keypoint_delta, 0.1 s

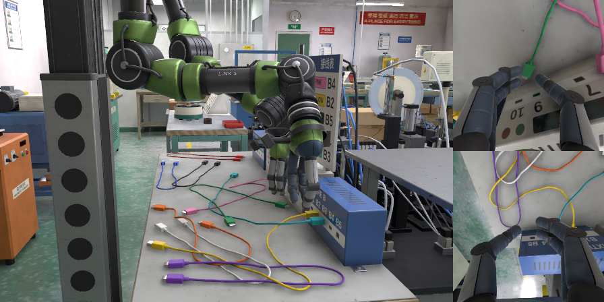R 149 249 706, 0 100 0, -12 0 99, 24, tips 0 -21 145, 12 20 147, -12 20 147. L 149 327 1013, 1 100 0, 42 0 91, 20, tips 0 19 146, 12 -18 147, -12 -18 146. Base. Camera 383, 0 22 98, 100 0 0

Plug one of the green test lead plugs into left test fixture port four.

R500500500500500504501500495t500500500i500500500m500500500 L500505500501500504499500495t500502500i500497500m500497500 B500500500
